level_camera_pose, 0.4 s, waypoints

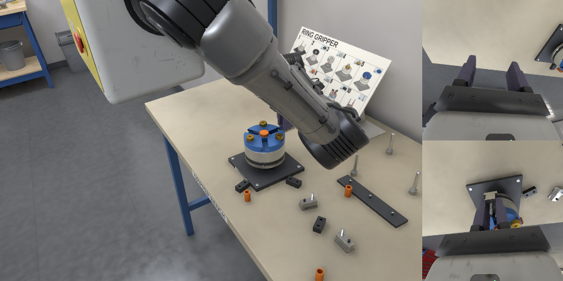R 161 565 861, 1 100 0, 44 -1 -90, 15. L -36 469 1132, 0 100 0, 41 0 -91, 60. Base. Camera 698, -7 58 82, 99 11 0
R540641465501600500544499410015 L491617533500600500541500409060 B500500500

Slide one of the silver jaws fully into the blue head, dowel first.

R540642465501600500544499410000
